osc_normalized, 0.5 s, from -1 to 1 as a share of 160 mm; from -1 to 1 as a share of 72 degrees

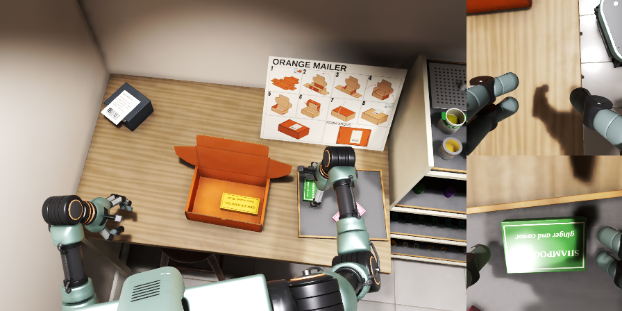R 469 -423 39, 4 15 -99, 96 -28 0, 91, tips 0 -55 146, 12 53 147, -12 53 147. L 430 156 178, 13 -39 -91, -88 37 -29, 43, tips 0 31 145, 12 -29 147, -12 -30 146. Base. Camera 4 -87 1398, 42 -7 -91, -18 -98 0

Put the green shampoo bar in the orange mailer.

[-0.001, -0.001, -0.076, 0.000, 0.000, 0.000, -0.21, 0.000, 0.039, 0.000, 0.000, -0.045, 0.000, 0.000, -0.045, -0.001, 0.000, 0.000, 0.000, 0.000, 0.000, 0.000, 0.31, 0.000, 0.000, 0.000, 0.000, 0.000, 0.000, 0.000, 0.000, 0.000, 0.000, 0.000, 0.000]
